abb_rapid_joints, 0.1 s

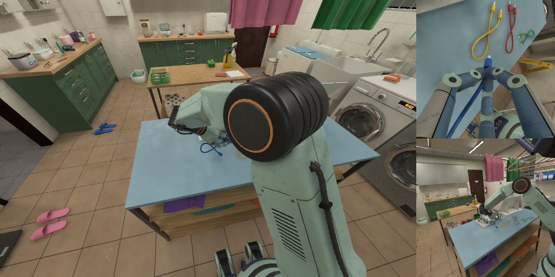R joints -24 24 95 130 -78 14, 473 24 142, 8 -74 -67, -85 -40 35, 1, tips 0 -8 147, 6 3 148, -7 8 148. Torso joints 220. Base. Head -12 46. Camera 55 194 609, 68 -14 -72, -20 -98 0
MoveAbsJ [-24.4,24.3,95.0,129.6,-78.4,13.8], vmax, fine, tool0;
g_MoveTo 0.7;
Set_thumb [0.0,-7.6,147.3];
Set_index [6.3,3.0,147.8];
Set_middle [-6.9,8.0,147.8];
Set_torso [220.1];
Set_base [0.0,0.0,0.0];
Set_head [-11.5,45.8];

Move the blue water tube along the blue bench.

MoveAbsJ [-24.2,26.6,94.7,129.7,-78.4,16.1], vmax, fine, tool0;
g_MoveTo 0.0;
Set_thumb [0.0,1.7,142.5];
Set_index [-4.9,-3.3,140.9];
Set_middle [3.0,-1.9,140.9];
Set_base [0.0,0.1,0.0];
